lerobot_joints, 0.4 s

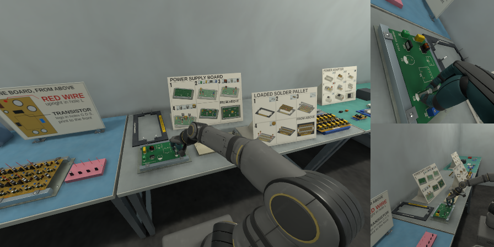R joints -57 -16 -51 123 10 32 -36, 439 70 52, 4 2 -100, 84 53 5, 3, tips 13 28 104, 14 49 105, 6 37 54. Torso joints 340. Base. Camera 24 136 528, 78 -21 -59, -26 -97 0
{"j1.pos": -56.7, "j2.pos": -16.4, "j3.pos": -50.6, "j4.pos": 122.9, "j5.pos": 9.8, "j6.pos": 32.4, "j7.pos": -35.9, "grip.pos": 3, "thumb_x.pos": 13.5, "thumb_y.pos": 28.0, "thumb_z.pos": 103.9, "index_x.pos": 13.5, "index_y.pos": 49.1, "index_z.pos": 105.3, "middle_x.pos": 5.7, "middle_y.pos": 37.4, "middle_z.pos": 54.3, "t1.pos": 340.5, "forward.pos": 0.0, "left.pos": 0.0, "turn_left.pos": 0.0}

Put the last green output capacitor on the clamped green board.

{"j1.pos": -56.3, "j2.pos": -16.9, "j3.pos": -50.2, "j4.pos": 123.3, "j5.pos": 9.4, "j6.pos": 32.2, "j7.pos": -35.7, "grip.pos": 0, "thumb_x.pos": 14.4, "thumb_y.pos": 34.8, "thumb_z.pos": 102.0, "index_x.pos": 14.4, "index_y.pos": 43.2, "index_z.pos": 103.3, "middle_x.pos": 5.7, "middle_y.pos": 37.4, "middle_z.pos": 54.2, "t1.pos": 340.5, "forward.pos": 0.1, "left.pos": 0.0, "turn_left.pos": 0.0}
